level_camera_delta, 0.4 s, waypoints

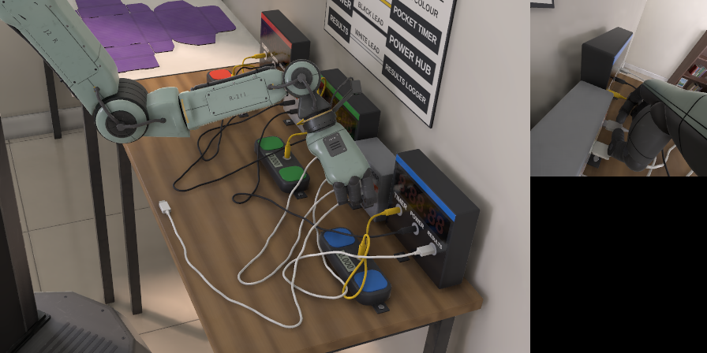R 217 872 1177, 29 95 10, 32 0 -95, 3, tips 22 40 128, 25 70 131, 8 54 76, -14 52 68. Base. Camera 1702, 2 57 82, 100 -4 0

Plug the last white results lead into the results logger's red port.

R508498506503504501497t505528483i505473481r500500501 B500500500
